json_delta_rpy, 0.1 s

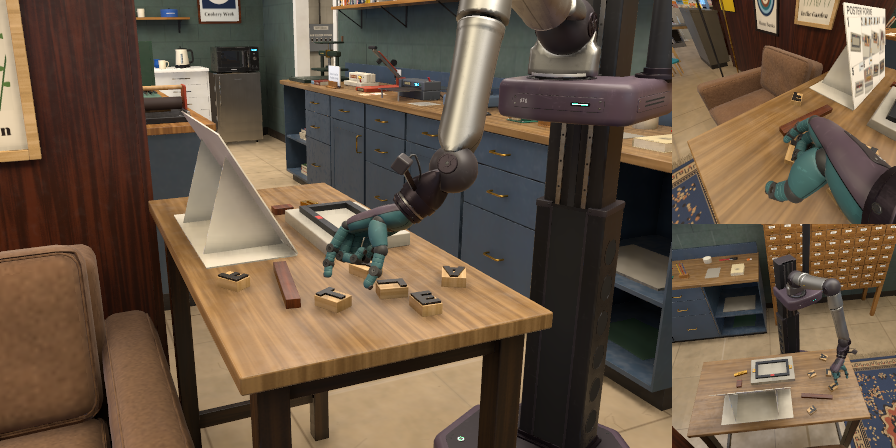R 667 -47 73, 54 5 -84, 9 -100 0, 44, tips 15 7 124, 15 87 125, 6 44 74, -10 40 66, -21 39 60. Base. Camera 1379 609 450, -69 -66 -29, -69 72 -1

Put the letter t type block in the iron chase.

{"arm": {"position": {"x": -2.3, "y": -8.9, "z": -4.2}}}
